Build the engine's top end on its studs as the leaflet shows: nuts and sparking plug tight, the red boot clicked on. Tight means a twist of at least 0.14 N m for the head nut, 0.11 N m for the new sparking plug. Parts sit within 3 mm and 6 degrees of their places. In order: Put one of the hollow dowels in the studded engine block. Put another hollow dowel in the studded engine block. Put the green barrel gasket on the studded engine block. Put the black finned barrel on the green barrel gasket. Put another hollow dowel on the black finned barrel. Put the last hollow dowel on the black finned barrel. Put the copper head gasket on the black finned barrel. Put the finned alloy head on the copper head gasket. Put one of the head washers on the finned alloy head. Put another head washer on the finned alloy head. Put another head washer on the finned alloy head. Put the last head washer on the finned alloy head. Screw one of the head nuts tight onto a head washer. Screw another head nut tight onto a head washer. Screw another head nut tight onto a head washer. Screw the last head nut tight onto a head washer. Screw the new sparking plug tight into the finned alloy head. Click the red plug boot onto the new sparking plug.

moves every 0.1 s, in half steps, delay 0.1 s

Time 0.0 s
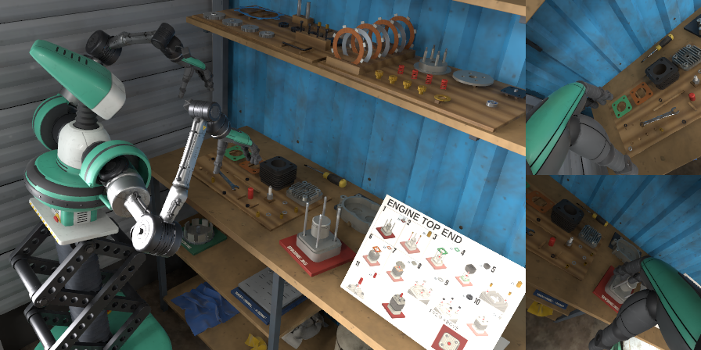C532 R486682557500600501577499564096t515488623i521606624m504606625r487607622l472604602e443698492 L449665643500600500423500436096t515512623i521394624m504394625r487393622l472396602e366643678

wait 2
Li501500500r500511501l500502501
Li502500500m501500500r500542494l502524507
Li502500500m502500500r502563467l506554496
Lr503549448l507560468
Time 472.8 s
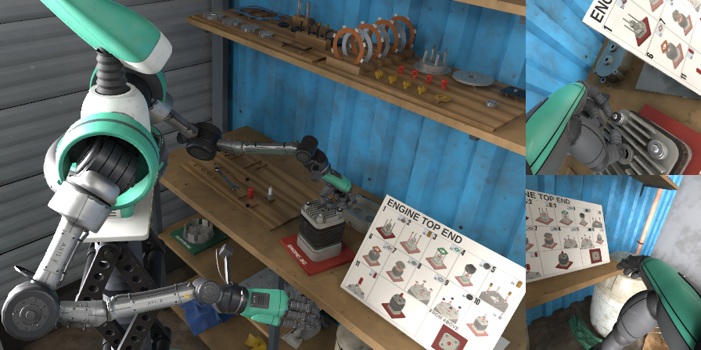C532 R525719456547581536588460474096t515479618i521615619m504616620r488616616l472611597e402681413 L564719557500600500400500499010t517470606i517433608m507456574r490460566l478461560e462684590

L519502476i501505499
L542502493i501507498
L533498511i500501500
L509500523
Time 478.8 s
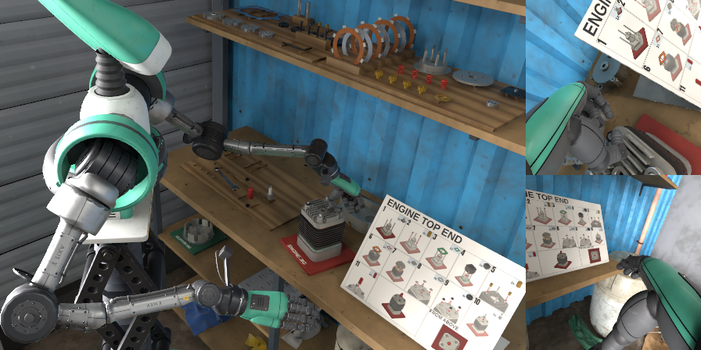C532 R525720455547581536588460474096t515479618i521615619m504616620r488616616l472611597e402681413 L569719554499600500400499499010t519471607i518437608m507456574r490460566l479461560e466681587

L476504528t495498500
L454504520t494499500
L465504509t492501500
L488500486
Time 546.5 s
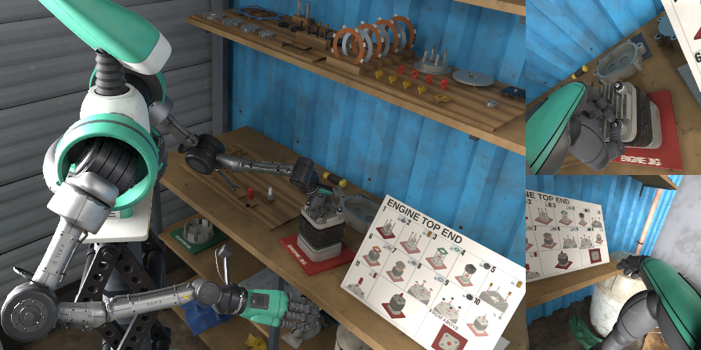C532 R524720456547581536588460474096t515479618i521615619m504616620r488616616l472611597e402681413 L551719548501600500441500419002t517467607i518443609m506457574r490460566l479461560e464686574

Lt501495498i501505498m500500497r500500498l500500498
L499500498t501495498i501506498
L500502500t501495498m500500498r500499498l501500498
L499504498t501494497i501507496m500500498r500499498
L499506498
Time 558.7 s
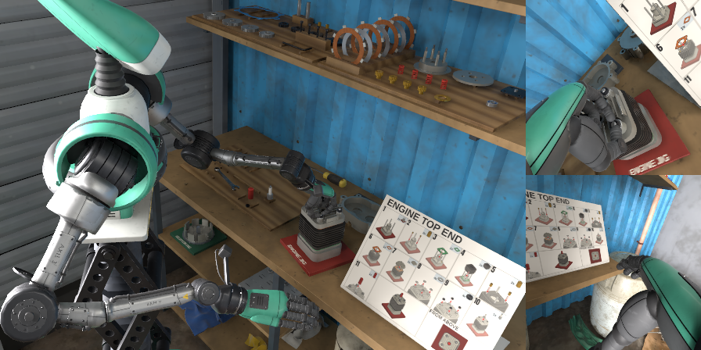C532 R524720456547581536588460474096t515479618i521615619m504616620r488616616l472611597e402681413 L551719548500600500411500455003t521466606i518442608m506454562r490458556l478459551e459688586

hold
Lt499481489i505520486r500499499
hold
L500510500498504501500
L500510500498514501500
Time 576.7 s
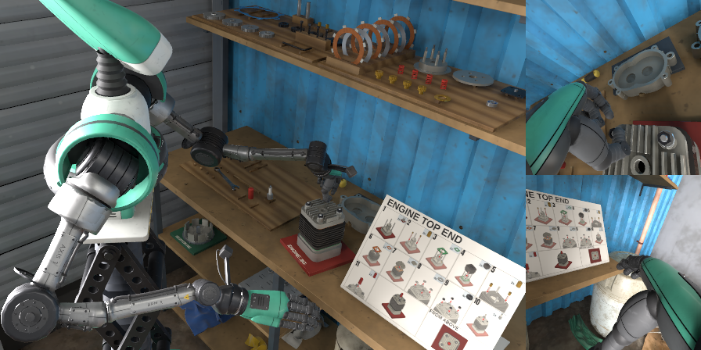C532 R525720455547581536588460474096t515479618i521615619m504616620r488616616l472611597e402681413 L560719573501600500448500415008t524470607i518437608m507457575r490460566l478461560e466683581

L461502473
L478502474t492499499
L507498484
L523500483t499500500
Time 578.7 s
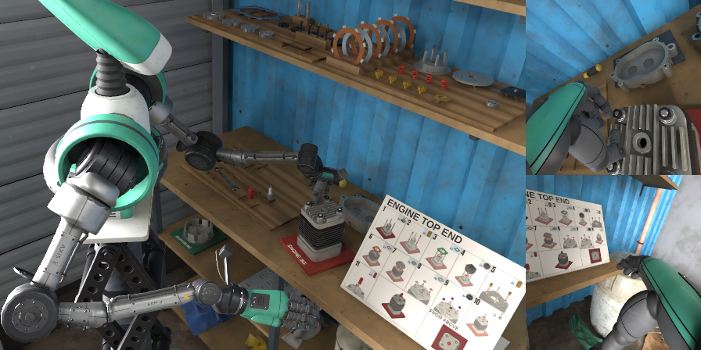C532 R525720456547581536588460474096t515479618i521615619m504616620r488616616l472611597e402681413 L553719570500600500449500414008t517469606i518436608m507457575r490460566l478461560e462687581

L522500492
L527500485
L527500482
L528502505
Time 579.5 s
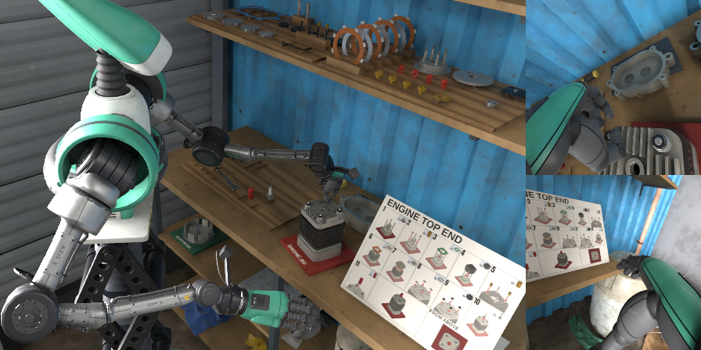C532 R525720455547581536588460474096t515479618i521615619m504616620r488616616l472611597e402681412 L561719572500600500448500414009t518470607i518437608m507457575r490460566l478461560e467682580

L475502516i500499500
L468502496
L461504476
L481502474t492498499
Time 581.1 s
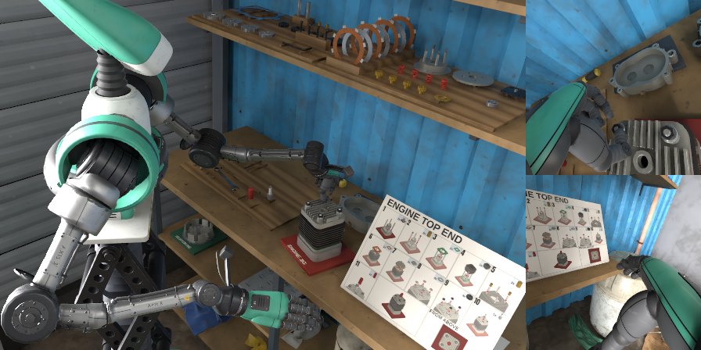C532 R525720455547581536588460474096t515479618i521615619m504616620r488616616l472611597e402681412 L557719573500600500448500414010t521471607i518436608m507457575r490460566l478461560e464685582

L510500481t499500500
L523500483i500501500
L526500481
L528502505t501500500i501504499
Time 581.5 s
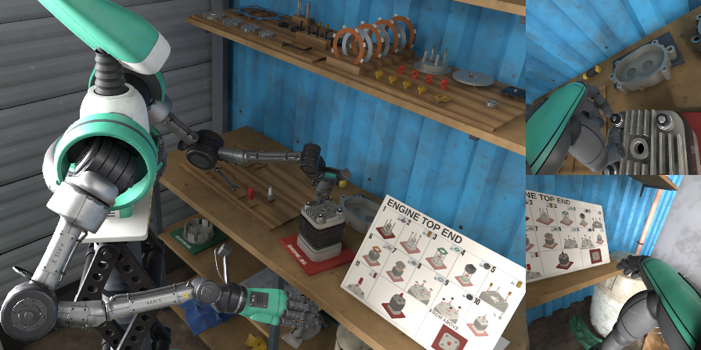C532 R524719456547581536588460474096t515479618i521615619m504616620r488616616l472611597e402681413 L557719569500600500449500414009t517470606i517434608m507457575r490460566l478461560e466684579

L527502532
L507498536
L486498520i499500500
L476500518e483512523
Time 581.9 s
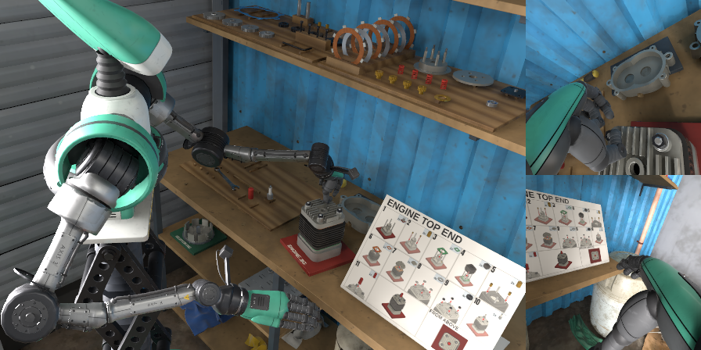C532 R525720455547581536588460474096t515479618i521615619m504616620r488616616l472611597e402681412 L561719572500600500448500414008t519470606i518437607m507457575r490460566l478461560e467682580

L475502516e483512523
L468502496i500499500
L461504473
L476502475t491500499
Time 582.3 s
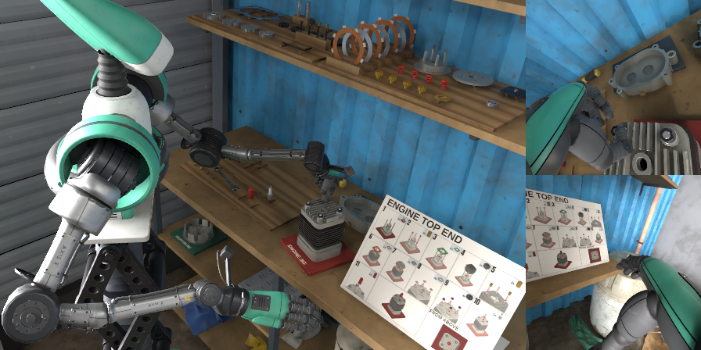C532 R525720455547581536588461474096t515479618i521615619m504616620r488616616l472611597e402681412 L556720572500600500449500414008t521470607i518437608m507457575r490460566l478461560e463686582

L506498482t497500500
L523500483t499500500
L524500482i500502500
L528500505t501500500i501504499
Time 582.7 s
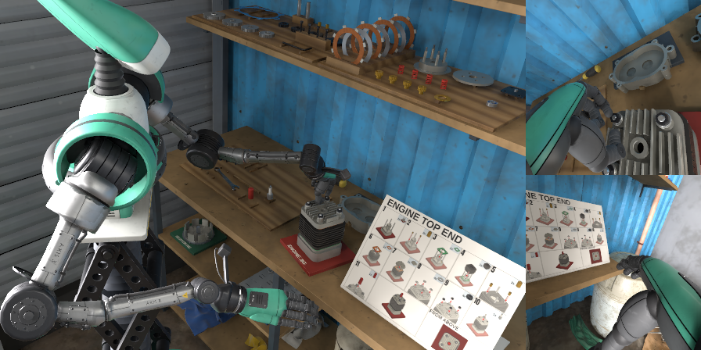C532 R524719456547581536588460474096t515479618i521615619m504616620r488616616l472611597e402681413 L556719570500600500449500414010t517470606i517433608m507457575r490460566l478461560e465685580

L527500532i501505499
L509498535i500502499
L486498520
L476500518i500499500
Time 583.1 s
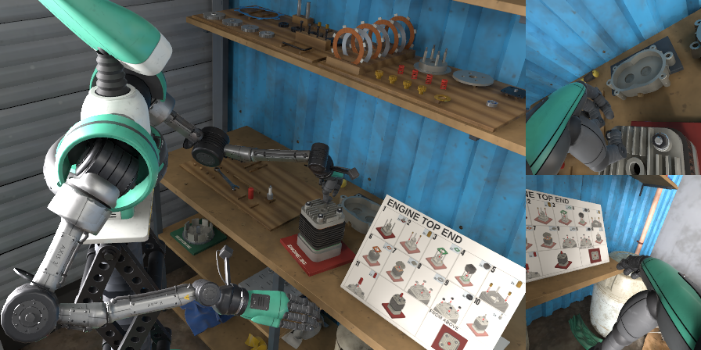C532 R525720455547581536588460474096t515479618i521615619m504616620r488616616l472611597e402681412 L561719572500600500448500414009t518471607i518437608m507457575r490460566l478461560e467682580

L476502518
L468502496
L464504476t491497498
L484502475t493498498
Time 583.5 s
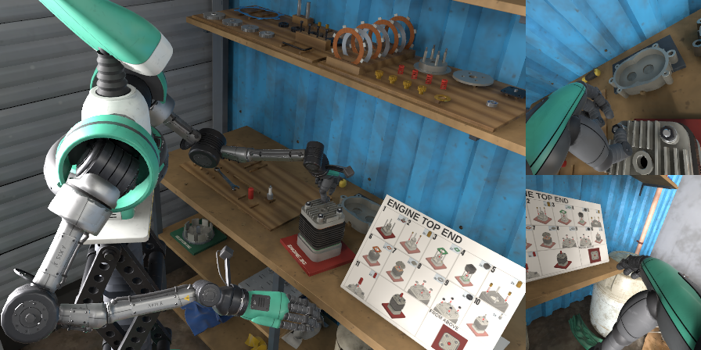C532 R525720455547581536588460474096t515479618i521615619m504616620r488616616l472611597e402681412 L557719572500600500448500414009t522471607i518437607m507457575r490460566l478461560e464685582

L509500482t499500500
L521500482i500501500
L527500480t502500501
L529500504
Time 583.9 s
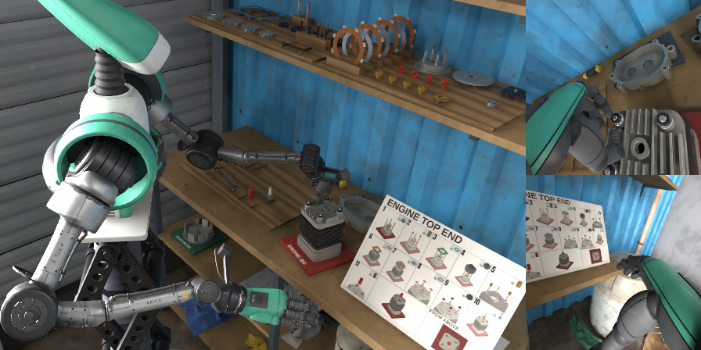C532 R524719456547581536588460474096t515479618i521615619m504616620r488616616l472611597e402681413 L556719570500600500449500414009t516470606i517434608m507457575r490460566l478461560e464685580

L527500532i501504499
L507498536
L486500520i500501500
L477502517i500499500
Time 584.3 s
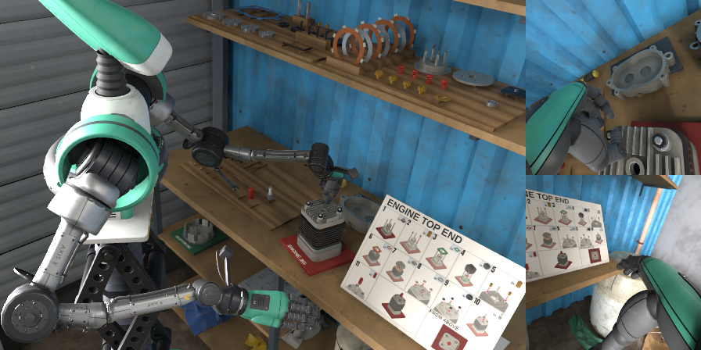C532 R525720455547581536588460474096t515479618i521615619m504616620r488616616l472611597e402681412 L561719572500600500448500415009t520470607i518437608m507457575r490460566l478461560e466683580

L476502518
L468502496e483514514
L461504476
L472502476t493498498
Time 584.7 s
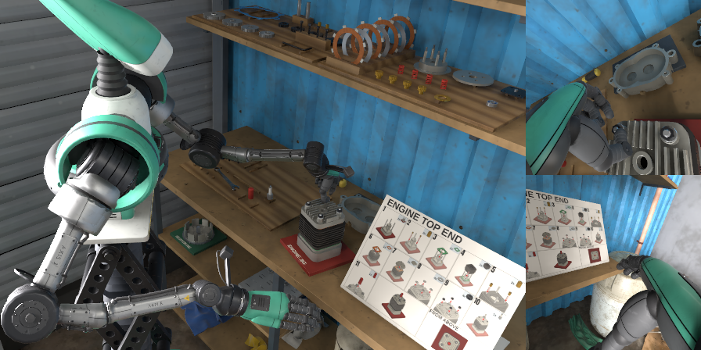C532 R525720455547581536588460474096t515479618i521615619m504616620r488616616l472611597e402681412 L557719572500600500448500414010t521471607i518436608m507457575r490460566l478461560e464685582

L490500488t498500499
Lt501500500
hold
hold
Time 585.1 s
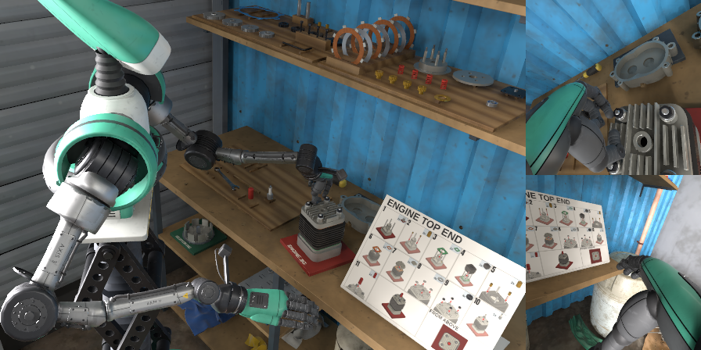C532 R524720456547581536588460474096t515479618i521615619m504616620r488616616l472611597e402681413 L553720570500600500449500414008t517470606i518436608m507457575r490460566l478461560e462687582

Li500501500
L503498500500506500500t500501500
L506496500500518500500
L508494501498534501500
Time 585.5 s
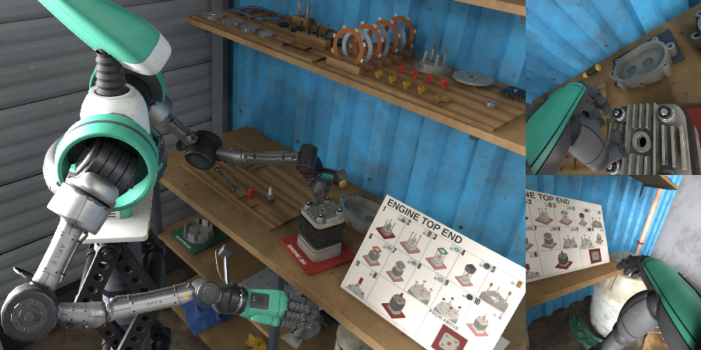C532 R524720456547581536588460474096t515479618i521615619m504616620r488616616l472611597e402681412 L553720570500600500447500415009t518470606i518436608m507457575r490460566l478461560e462687582

L514494501498550501500
L520496502498560501500i500501499
L518502500500566500500
L514506501500558500500
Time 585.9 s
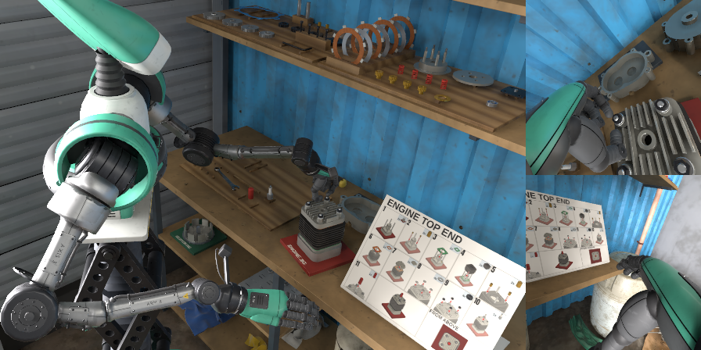C532 R524719456547581536588460474096t515479618i521615619m504616620r488616616l472611597e402681412 L556719571500600500423500436010t518470606i517435609m507457575r490460566l478461560e460687589

L510506505500542500500
L505502503499526498500
hold
hold
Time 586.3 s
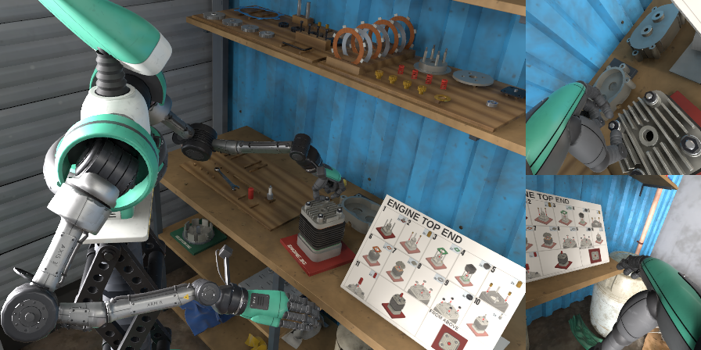C532 R524720456547581536588460474096t515479618i521615619m504616620r488616616l472611597e402681412 L558720571500600500407500464009t518471606i518436607m507457575r490460566l478461560e457687595

hold
hold
L500502503500494503500t500499500
L498502504500488503500t500495498i501504498m500500498r500499499l500500499
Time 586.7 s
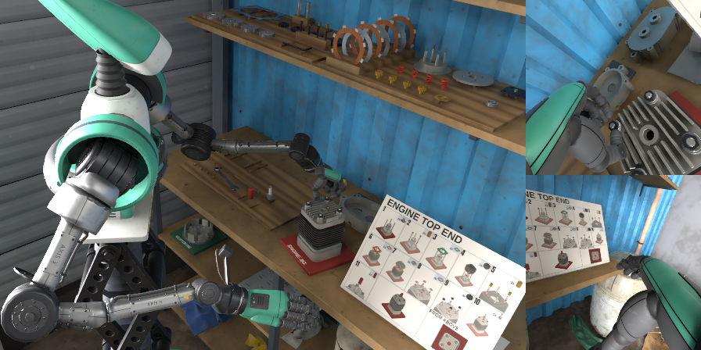C532 R524720456547581536588460474096t515479618i521615619m504616620r488616616l472611597e402681412 L558720571500600500407500464009t518470606i518436607m507457575r490460566l478461560e457687595

L500500503500490500500t500495500i501505500m499500500r500499500l501500500
hold
L500500500t500502501i500503502m500500501
Lt500503500i500504501
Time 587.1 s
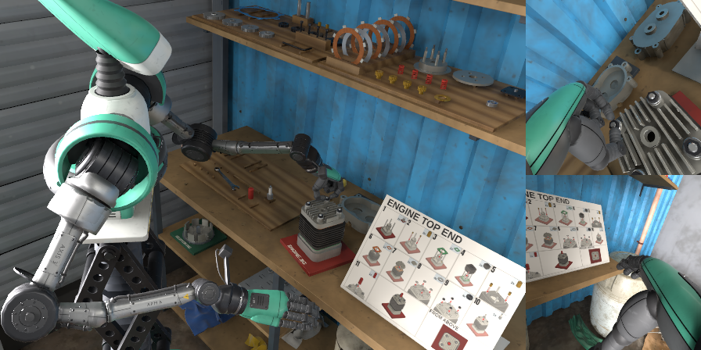C532 R524720456547581536588460474096t515479618i521615619m504616620r488616616l472611597e402681412 L558720572500600500409499459003t518467606i519440607m506457574r490459566l479461560e457687594

Li500505500
Li501506500
Lt500499500i501504499
Lt500490497i501508495m500500498r500500498l500500499
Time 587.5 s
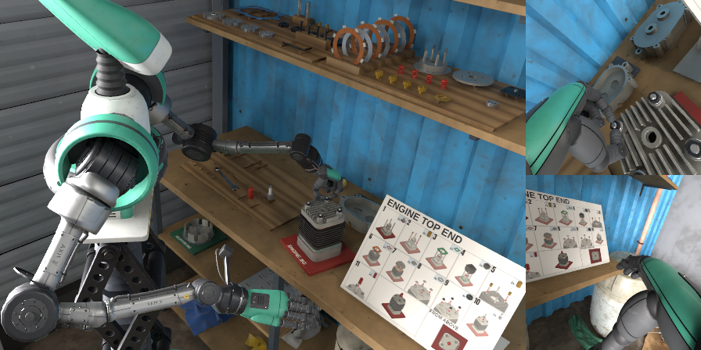C532 R525720456547581536588460474096t515479618i521615619m504616620r488616616l472611597e402681413 L558720572500600500409500459004t518470606i519445609m507456575r490459566l479461560e458687594

Lt502482492i503515489m500500497r500500497l500500497
Lt502479488i504519486m500500497r500500497l501500497
L499504498i505520485m500500497r500500497
Lm500500497r500500497l501499497
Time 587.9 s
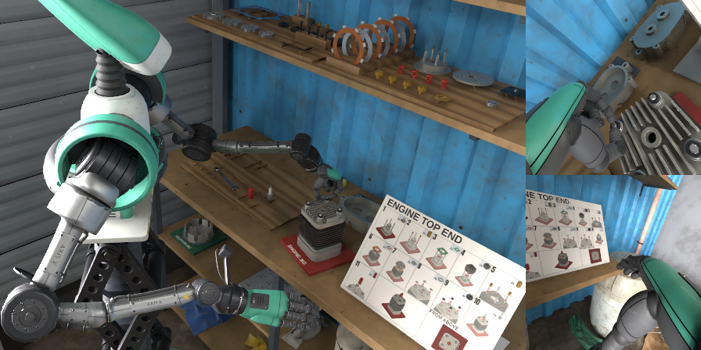C532 R524720456547581536588460474096t515479618i521615619m504616620r488616616l472611597e402681412 L558719572500600500409500459000t518466606i519446608m507456572r490459563l479461557e458686594

L497514500t503480488i504518487l501499498
Lm499500497r499500497l500499498
L497518500m499500497r499500497l500500498
L497520500m499500497l500499498
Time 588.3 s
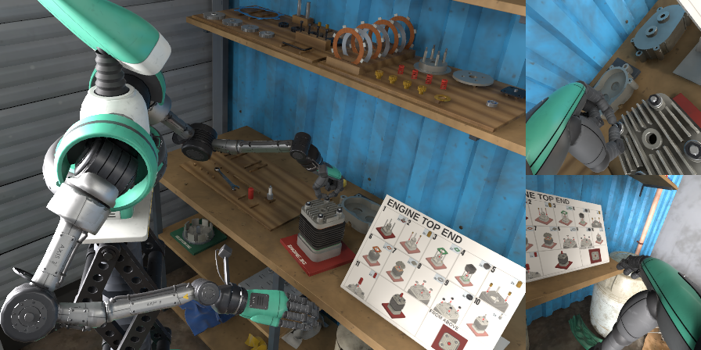C532 R524720456547581536588460474096t515479618i521615619m504616620r488616616l472611597e402681412 L558719572500600500409500459000t518465606i519447607m507455570r490459561l478460554e458686594

hold
Lm499500497r500499498l501499498
hold
hold
L497520500500514503500
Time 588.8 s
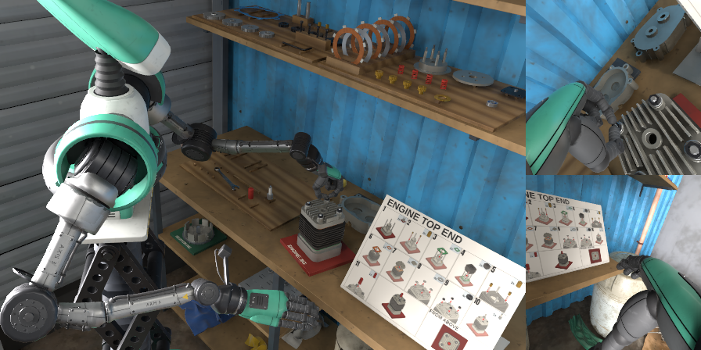C532 R524719456547581536588460474096t515479618i521615619m504616620r488616616l472611597e402681412 L558719572501600500409500459000t518465606i519447607m507453568r490459557l477459552e458686594

L497518500500530503500t502481488m499500498r499498499l501499499
L497518500501536504500e489494527
L498518501503538503500
L498518501501538502500
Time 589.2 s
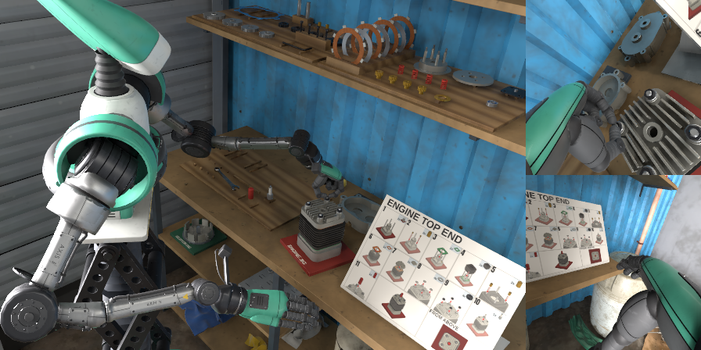C532 R524719456547581536588460474096t515479618i521615619m504616620r488616616l472611597e402681412 L559719572500600500403500478000t519465606i519447607m507452567r490458556l477458551e457686597

L498518501500536503500
L498518501500522503500
hold
hold
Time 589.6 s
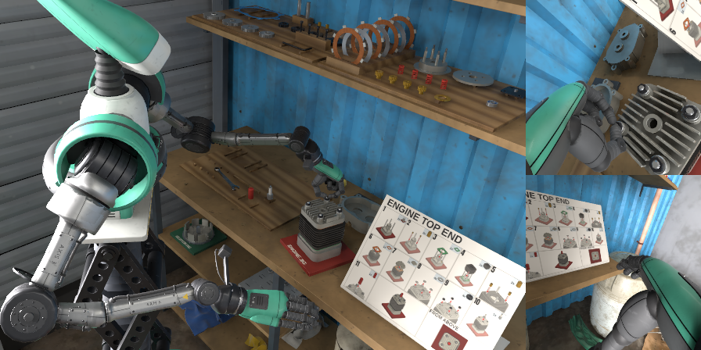C532 R524719456547581536588460474096t515479618i521615619m504616620r488616616l472611597e402681413 L559718572500600500400500497000t520465606i519447607m507452566r490458556l476458551e456684601

L497518500501516502500
L498518501501528502500m500501498
L498518501500534503500
L498518501500532503500
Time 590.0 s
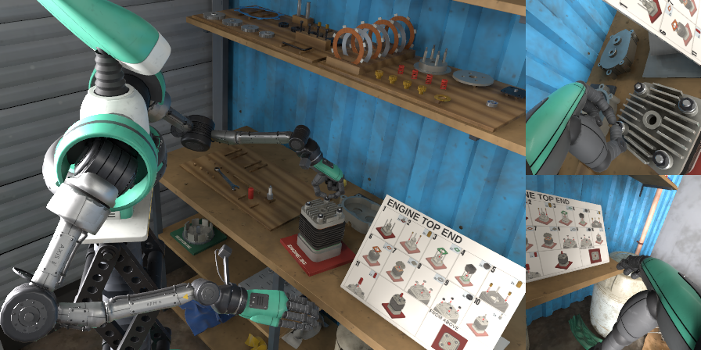C532 R524719456547581536588460474096t515479618i521615619m504616620r488616616l472611597e402681412 L559718572501600500400501510000t521465606i519447607m507453566r490458556l476458551e456683603

L497518503501522502500
hold
hold
L501500502500500500500
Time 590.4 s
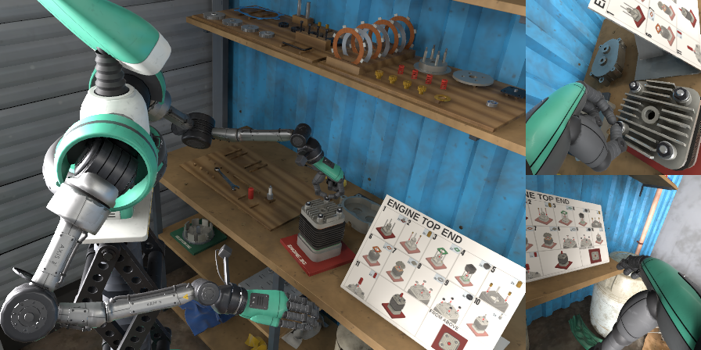C532 R524720456547581536588460474096t515479618i521615619m504616620r488616616l472611597e402681413 L559718572501600500402501522000t521465606i519447607m507453565r490458556l476458551e456682604

hold
hold
L501502502t498480487i504518485m499501498
L500500500500500500500
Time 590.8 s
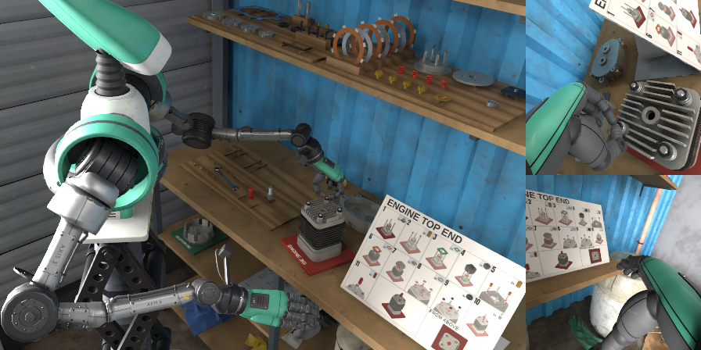C532 R524720456547581536588460474096t515479618i521615619m504616620r488616616l472611597e402681412 L559718571501600500402501522000t521465606i519448608m507453565r490458556l476458551e456682604

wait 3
Lt499481488i504517486
Lt499491495i502509494m500501499l501500500
Lt500501500i500501500m500500501l500500501
Li500499500m500500501l501500500
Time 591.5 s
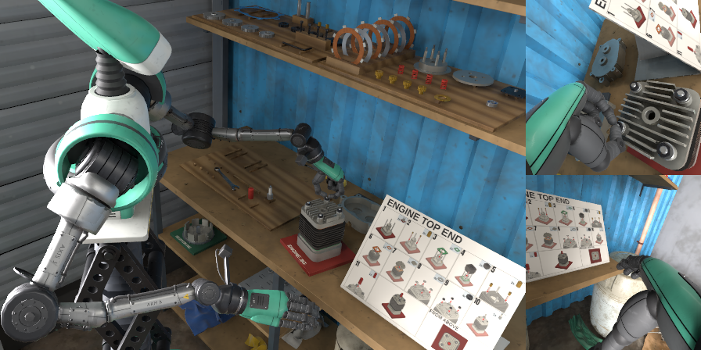C532 R524720456547581536588460474096t515479618i521615619m504616620r488616616l472611597e402681412 L559718571501600499402501522000t519465607i519448608m508454564r490457556l476458551e456682604

Lt500502500i500498500l501500500
Lt501503500i500497500l501500500
Lt500505500i499494500r500501501
Lt499504500i499490500m499502504r501502503l501501503
Lt498501500i499493500m499502507r500502506l502502505
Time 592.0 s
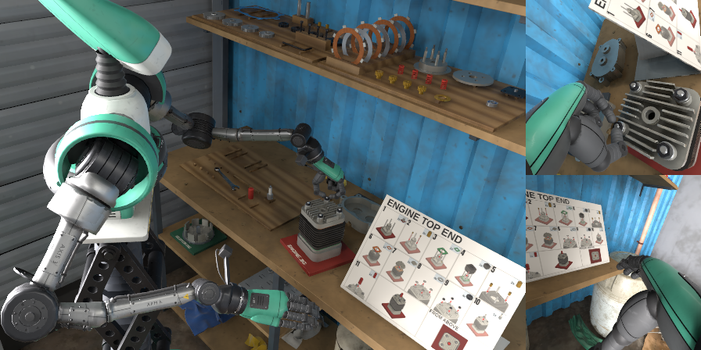C532 R524720456547581536588460474096t515479618i521615619m504616620r488616616l472611597e402681412 L559718571501600499402501522008t519470606i519441608m507454566r490458557l477458552e456682604

Lt498498500i499497500m499502507l501501503
Lt499497500l501502503
Li500501500r500500502l501501503
Lt500499500i500499500m500500502r500500502l501501504
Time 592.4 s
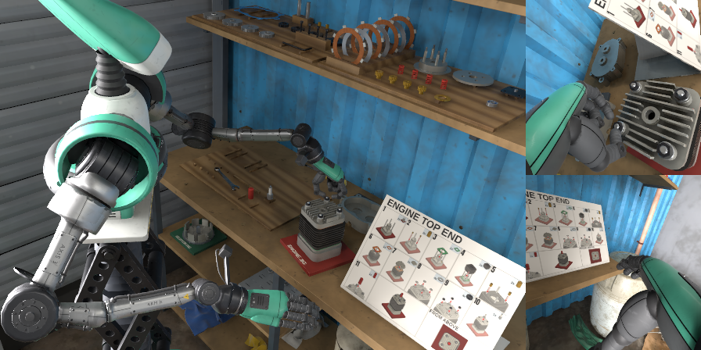C532 R524720456547581536588460474096t515479618i521615619m504616620r488616616l472611597e402681412 L559718572501600499402501522007t518469607i518438608m506456573r490460562l478461557e456682604

L500498500501500502500t500501500r500500502l501500502
L498496501r500500502l500500502
L496496501501502502500r500500502l500500501
hold
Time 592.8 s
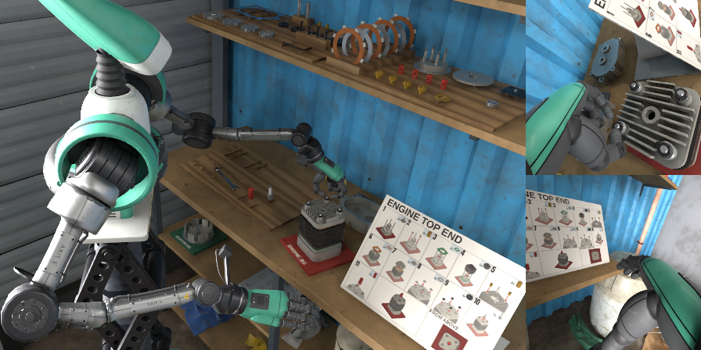C532 R524720456547581536588460474096t515479618i521615619m504616620r488616616l472611597e402681412 L559718572500600500403500522008t518469607i518437608m506456574r490460565l478461560e456682605

hold
hold
L500498500500488500500t500501500i500499500
L500498500500474500500
L500498497500458500500
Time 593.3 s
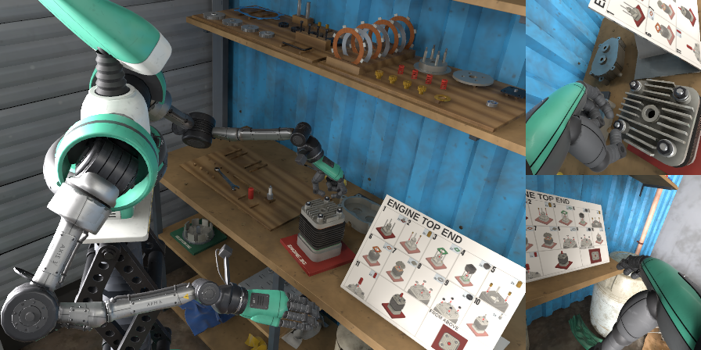C532 R524720456547581536588460474096t515479618i521615619m504616620r488616616l472611597e402681412 L558718572499600500402499520008t518470607i518436608m506456574r490460566l478461560e456682605

L499498498500444500500
L497504497502438499500
L499510498502438499500
L500512497502450499500
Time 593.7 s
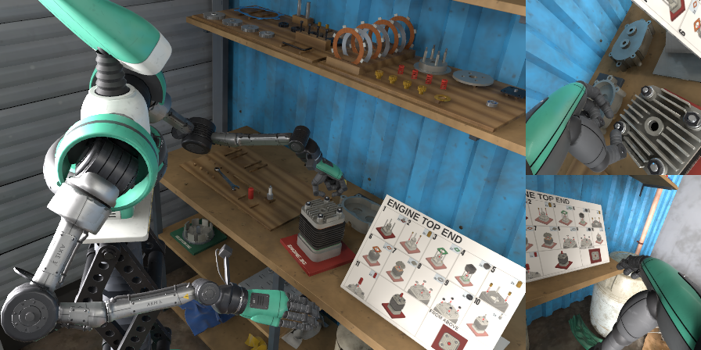C532 R524720456547581536588460474096t515479618i521615619m504616620r488616616l472611597e402681413 L558718572499600500403499478009t518470607i518436608m506456574r490460566l478461560e457685598

L499508498502466499500
L499504498500482500500
L500502500500494500500
hold
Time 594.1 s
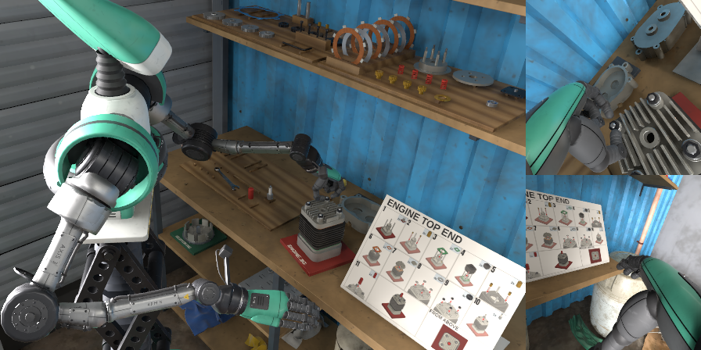C532 R524720456547581536588460474096t515479618i521615619m504616620r488616616l472611597e402681412 L558720571500600500409500458009t518470607i518436608m506456574r490460566l478461560e458686594

hold
L498500501t500497500i500503500
Lt500496499i500503499m500500499
L498500501500502500500t500498500i500502500m500501500
L498500501t500498500i501505500m500500501
